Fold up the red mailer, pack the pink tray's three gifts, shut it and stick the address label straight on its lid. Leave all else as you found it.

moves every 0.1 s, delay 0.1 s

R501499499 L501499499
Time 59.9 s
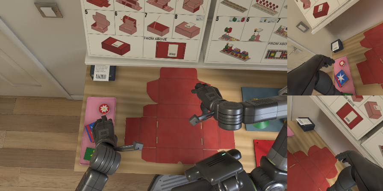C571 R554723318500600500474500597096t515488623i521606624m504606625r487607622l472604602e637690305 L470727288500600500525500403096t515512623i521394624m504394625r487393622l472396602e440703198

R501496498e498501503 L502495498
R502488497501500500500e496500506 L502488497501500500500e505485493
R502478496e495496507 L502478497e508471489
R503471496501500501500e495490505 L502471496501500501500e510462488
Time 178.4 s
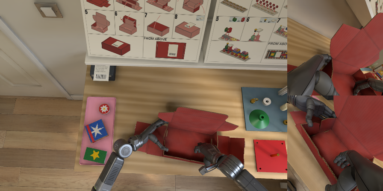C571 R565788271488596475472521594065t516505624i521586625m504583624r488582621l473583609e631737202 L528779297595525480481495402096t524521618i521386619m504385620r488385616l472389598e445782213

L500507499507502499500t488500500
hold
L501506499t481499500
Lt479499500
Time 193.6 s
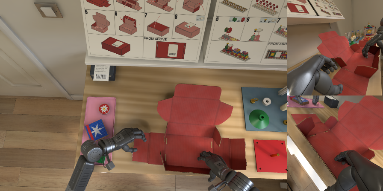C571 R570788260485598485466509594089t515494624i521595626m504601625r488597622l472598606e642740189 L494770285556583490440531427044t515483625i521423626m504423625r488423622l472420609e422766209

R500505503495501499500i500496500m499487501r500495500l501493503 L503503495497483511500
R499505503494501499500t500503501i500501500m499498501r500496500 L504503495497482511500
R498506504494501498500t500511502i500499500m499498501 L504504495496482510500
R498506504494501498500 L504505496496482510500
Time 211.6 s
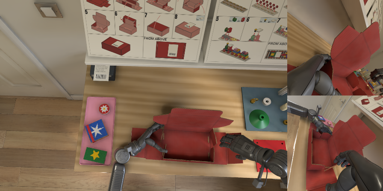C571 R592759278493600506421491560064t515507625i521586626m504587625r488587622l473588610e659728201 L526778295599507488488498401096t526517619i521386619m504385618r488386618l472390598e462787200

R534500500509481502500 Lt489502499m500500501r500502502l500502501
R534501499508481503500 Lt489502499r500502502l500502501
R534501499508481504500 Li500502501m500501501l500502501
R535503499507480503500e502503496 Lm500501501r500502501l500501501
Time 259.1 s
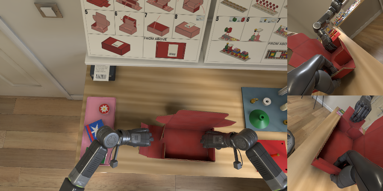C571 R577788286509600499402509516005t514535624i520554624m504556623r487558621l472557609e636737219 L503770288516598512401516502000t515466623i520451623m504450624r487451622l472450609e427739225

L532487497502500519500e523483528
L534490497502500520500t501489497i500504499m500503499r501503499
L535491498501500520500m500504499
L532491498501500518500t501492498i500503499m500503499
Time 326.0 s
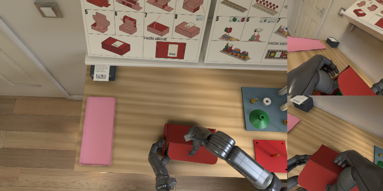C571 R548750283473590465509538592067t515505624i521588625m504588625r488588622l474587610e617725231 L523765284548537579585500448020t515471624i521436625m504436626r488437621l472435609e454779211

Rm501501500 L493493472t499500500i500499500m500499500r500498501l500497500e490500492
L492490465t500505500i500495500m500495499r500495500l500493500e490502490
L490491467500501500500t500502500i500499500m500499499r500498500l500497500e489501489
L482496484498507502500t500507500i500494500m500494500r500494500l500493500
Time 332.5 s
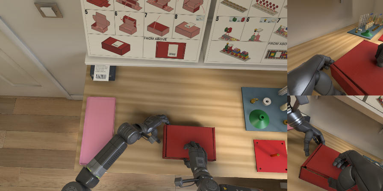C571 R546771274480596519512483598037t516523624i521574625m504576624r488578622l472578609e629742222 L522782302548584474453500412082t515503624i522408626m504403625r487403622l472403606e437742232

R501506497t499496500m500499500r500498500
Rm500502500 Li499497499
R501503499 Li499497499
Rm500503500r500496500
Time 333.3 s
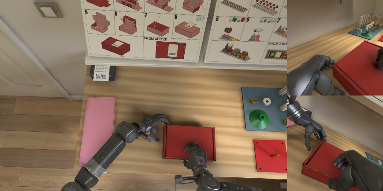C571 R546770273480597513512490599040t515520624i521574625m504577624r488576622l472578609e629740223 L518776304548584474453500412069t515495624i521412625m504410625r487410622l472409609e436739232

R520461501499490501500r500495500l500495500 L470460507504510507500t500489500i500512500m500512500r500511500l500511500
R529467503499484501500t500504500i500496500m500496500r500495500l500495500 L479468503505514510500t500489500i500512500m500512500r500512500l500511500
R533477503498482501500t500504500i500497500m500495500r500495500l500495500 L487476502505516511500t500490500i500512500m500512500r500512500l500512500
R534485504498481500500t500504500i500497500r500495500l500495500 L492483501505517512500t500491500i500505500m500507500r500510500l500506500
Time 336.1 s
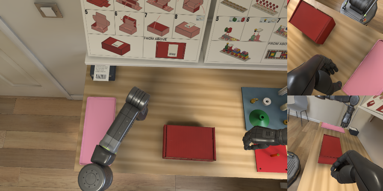C571 R607751280487596475409498541000t515544624i521554625m504550625r487551622l472553609e650726211 L481757319438573529433432530028t515475625i521432625m504431625r487431622l472429609e460713249

Rt500503499 L485499508503519507500
L484499508503520506500
L483500508503520505500
L484502509504521504500
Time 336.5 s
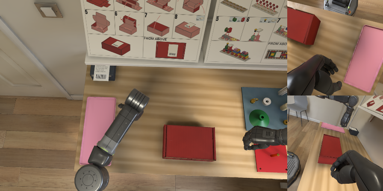C571 R607751280487596475409498541000t515544624i522554625m504550625r487551622l472553609e650726211 L475757323442566548449425543028t515475625i521432625m504431625r487431622l472429609e456712248

L484504509504520503500
L485505509505520503500
Rt500504499 L485506509505520503500
L485508510505521503500
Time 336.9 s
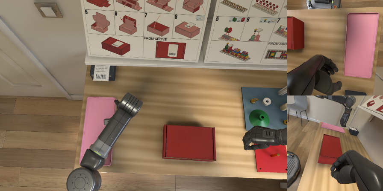C571 R607751280487596475409498541000t515544624i522554625m504550625r487551622l472553609e650726211 L471758327453561563463421549028t515475625i521432625m504431625r487431622l472429609e450713246

L485508510505520503500
Ri499497499 L485508510506520503500
L486507509505519503500
L490505506503513502500
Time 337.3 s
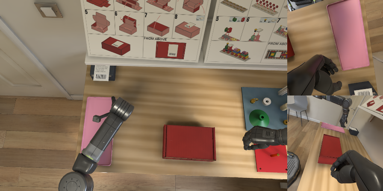C571 R607751280487596475409498541000t515544624i521555625m504550625r487551622l472553609e650726211 L466762332470555578480416551028t515475625i521432625m504431625r487431622l472429609e444716242

hold
hold
hold
hold
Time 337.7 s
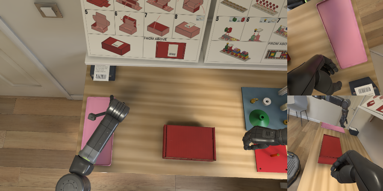C571 R607751280487596475409498541000t515544624i521555625m504550625r487551622l472553609e650726211 L464763334476553581485415551028t515475625i521432625m504431625r487431622l472429609e441717241

hold
B500501500
B503508498
B508521494
B513537489
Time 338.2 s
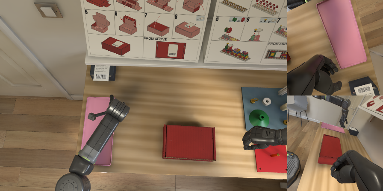C571 R606751280487596476409498542000t515544624i521555625m504550625r487551622l472553609e647726213 L463762335476553581486415551028t515475625i521432625m504431625r487431622l472429609e439717243

L495503502500500499500 B517548485
L494502501 B519555484
L498499499 B519555484
B517549486
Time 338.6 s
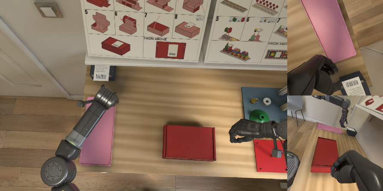C571 R592751288486596476411499545000t515544624i521555625m504550625r487551622l472553609e634726217 L451763349480553582487415552028t515475625i521432625m504431625r487431622l472429609e427717254

B514539488
B509525492
Rt500503499i500498500
hold
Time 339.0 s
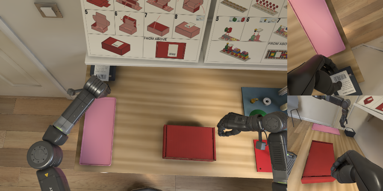C571 R582751294486596476412499548000t515544624i521555625m504550625r487551622l472553609e621726222 L444763359482553583489415552028t515475625i521432625m504431625r487431622l472429609e414717267

hold
Ri500497499
hold
hold
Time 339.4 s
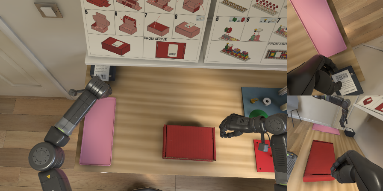C571 R584751293485596476412498548000t515544624i521554626m504550625r487551622l472553609e621726222 L445762357482553583489415552028t515475625i521432625m504431625r487431622l472429609e415717267

hold
hold
hold
hold
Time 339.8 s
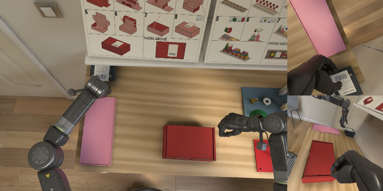C571 R583751293486596476412499548000t515544624i521554626m504550625r487551622l472553609e621726222 L445763358482553583489415552028t515475625i521432625m504431625r487431622l472429609e414717267

hold
L501509502
L502520504
L503527507
L503524510
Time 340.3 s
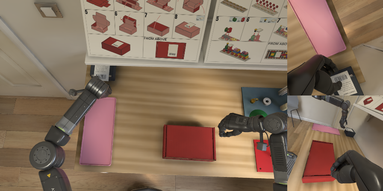C571 R583751293486596476412498548000t515544624i521554626m504550625r487551622l472553609e621726222 L445768359482553583489415552028t515475625i521432625m504431625r487431622l472429609e417720268

L502517512
L501509513
L500504513
L501502512
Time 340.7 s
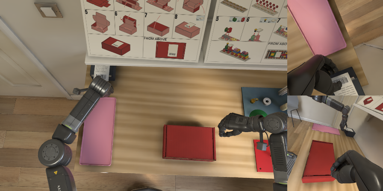C571 R583751293486596476412499548000t515544624i521554626m504550625r487551622l472553609e621726222 L446774364482553583489415552028t515475625i521432625m504431625r487431622l472429609e423722270

L501501507
hold
L499499499
Lt500496500i500503500m500503500r500504500l500503500
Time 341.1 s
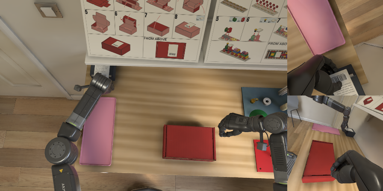C571 R584751293486596476412498548000t515544624i521554626m504550625r487551622l472553609e621726222 L446775367482553583489415552028t515475625i521432625m504431625r487431622l472429609e426723271

Lt500494500i500505500m500505500r500506500l500505500
Li500505500m500505500r500506500l500505500
Lt500495500i500505500m500505500r500506500l501506500
Lt500495500i500505500m500505500r500506500l501506500
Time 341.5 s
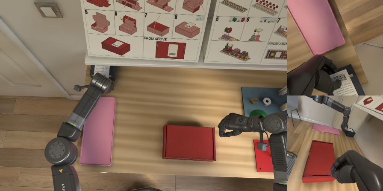C571 R584751293486596476412498548000t515544624i521554626m504550625r487551622l472553609e621726222 L446775367482553583489415552018t515470625i521436625m504436625r487436622l472434609e426723271

Lt500495500i500505500m500505500r500506500l500506500
Lt500495500i500505500m500505500r500506500l500505500
Lt500495500i500505500m500505500r500506500l500505500
Lt500495500i500505500m500505500r500506500l500506500
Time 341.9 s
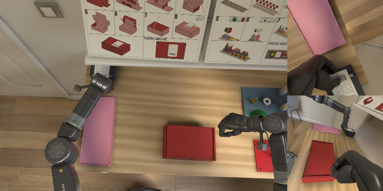C571 R584751293486596476412498548000t515544624i521554626m504550625r487551622l472553609e621726222 L446775367482553583489415552006t515464625i521443626m504442625r487444622l472441609e426723271

Lt500500499i500506500m500505500l500505500
Lt500497499i500503500m500501500r500503499l500504500
Lt500491497i500504498m500501499r500503499l500503500
Lt501487497i499504498m500501499
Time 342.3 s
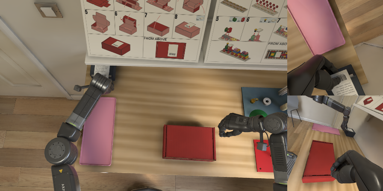C571 R584751293486596476412498548000t515544624i521554626m504550625r487551622l472553609e621726222 L446775367482553583489415552001t515463625i521447626m504447625r487449622l472447609e425723271

Lt501487496i499504498m500502499
Li499505498
Lt501488496i500506498r501502499
Lt501487495i500507497m501503498
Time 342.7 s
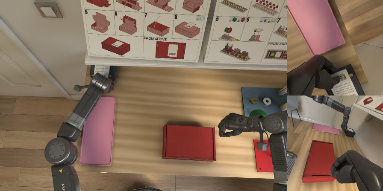C571 R583751293486596476412498548000t515544624i521554626m504550625r487551622l472553609e621726222 L446775367482553583489415552000t515460624i520447625m504447625r487450622l472449609e425723271

Lt501486495
Lt502485494i499507497
Lt502484494i499507497
Lt502483494i499508497m500504499
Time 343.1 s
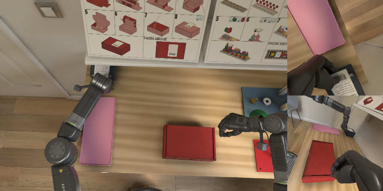C571 R584751293486596476412498548000t515544624i521554626m504550625r487551622l472553609e621726222 L446775367482553583489415552000t515460624i521447625m504447625r488450622l472449609e425723271

hold
L500498499
L500494499
L500488499
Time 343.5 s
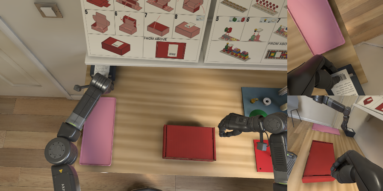C571 R584751293486596476412498548000t515544624i521554626m504550625r487551622l472553609e621726222 L446775367482553583489415552000t515459624i520447625m504447625r488449622l472449609e426722271

L500482499m500504498r500505498
L500476498t502485494i500508497m500504497r501508496
L501469498t502487495i500509497m500509495r502512494l501501500
L501464497m500508496r502513494
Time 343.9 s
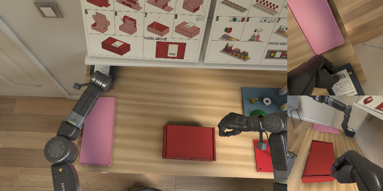C571 R583751294486596476412499548000t515544624i521554626m504550625r487551622l472553609e621726222 L446771368482554582489416553000t515457624i520446625m504445626r486442625l472449609e426721271

L501464496i499511496r501505498
L500471499
L500482500
L500492500
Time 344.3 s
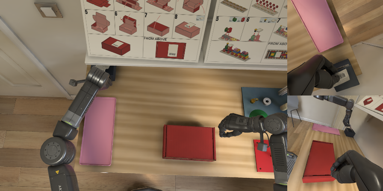C571 R584751293485596476412498548000t515544624i521554626m504550625r487551622l472553609e621726222 L446757367482553583489415552000t515457624i520447626m503447625r488452621l473450609e425715271

hold
hold
hold
L499488497508500502500e487495496
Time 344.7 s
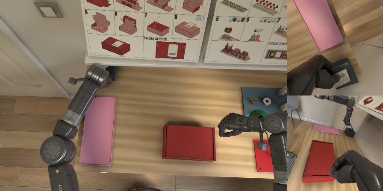C571 R583751293486596476412498548000t515544624i521554626m504550625r487551622l472553609e621726222 L446756367482553583489415552000t515457624i520447626m503447625r488452621l473450609e425715271

L500477495516500504500
L500470490520500504500
L503472485519500504500
L516481475513500502500
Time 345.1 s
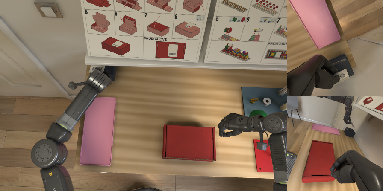C571 R583751293486596476412498548000t515544624i521554626m504550625r487551622l472553609e621726222 L446749366480538590492408538000t515457624i520447626m503447625r488452621l473450609e417713268

L532491464506501501500
L544498458
L547499459
L549499461
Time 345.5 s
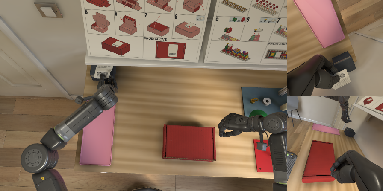C571 R583751293486596476412499548000t515544624i521554626m504550625r487551622l472553609e621726222 L458744352480527594494404527000t515457624i520447626m503447625r488452621l473450609e412712266

L549499462500500500500e520496510
L550499461
L550499462
L550500462
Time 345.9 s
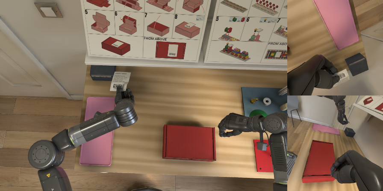C571 R584751293486596476412498548000t515544624i521554626m504550625r487551622l472553609e621726222 L475744339480527594494404526000t515457624i520447626m503447625r488452621l473450609e418711268

L549499463500500500500
L549499463
L550499463
L550499463
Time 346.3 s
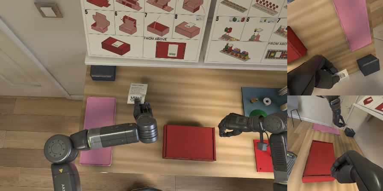C571 R584751293486596476412498548000t515544624i521554626m504550625r487551622l472553609e621726222 L496744323480527594495404526000t515457624i520447626m503447625r488452621l473450609e435711274

L550499463e548496506
L550499464e550489503
L549499464500501500500t501488496m501506497e550478499
L549498464e551476495
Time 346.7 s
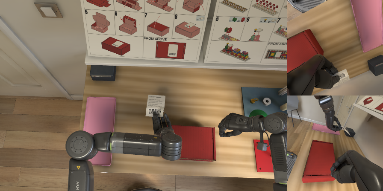C571 R584751293486596476412498548000t515544624i521554626m504550625r487551622l472553609e621726222 L514744311480527594495404527000t515457624i520447626m503447625r488452621l473450609e450710275

L549498464e555480491
L550499463e556482487
L550500464e555488484
L549499464e555494481
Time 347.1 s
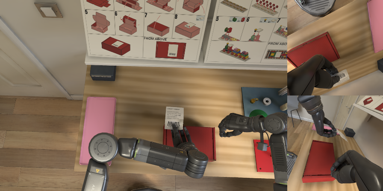C571 R584751293485596476412498548000t515544624i521554626m504550625r487551622l472553609e621726222 L536744295481527594495404526000t515458624i520447626m504447625r488452621l473450609e475700271

L548499465
L540503471496501499500
L530507479492501498500
L515514490486501497500
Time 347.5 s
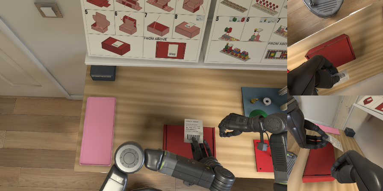C571 R584751293485596476412498548000t515544624i521554626m504550625r487551622l472553609e621726222 L552745284481528594495404528000t515458624i520447626m504447625r488452621l473450609e490700265

L505517498483500496500
L498513503487500497500
hold
hold
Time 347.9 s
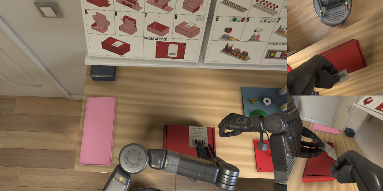C571 R584751293486596476412498548000t515544624i521554626m504550625r487551622l472553609e621726222 L556752282483547587491412546000t515458624i520447626m504447625r488452621l473450609e491706265

hold
hold
hold
hold
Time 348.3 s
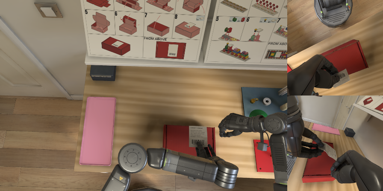C571 R584751293485596476412498548000t515544624i521554626m504550625r487551622l472553609e621726222 L556752282483547587491412546000t515458624i520447626m504447625r488452621l473450609e491706265

L498499500
L498499500
hold
hold
L498509501497500499500
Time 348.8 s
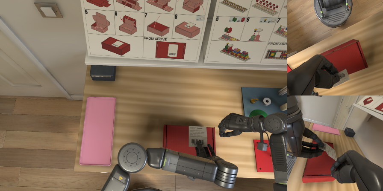C571 R584751293485596476412498548000t515544624i521554626m504550625r487551622l472553609e621726222 L556752282483547587491412546000t515458624i520447626m504447625r488452621l473450609e490706265

L498519502494500499500
L498524501494500499500
L499521498
L498518494499500499500
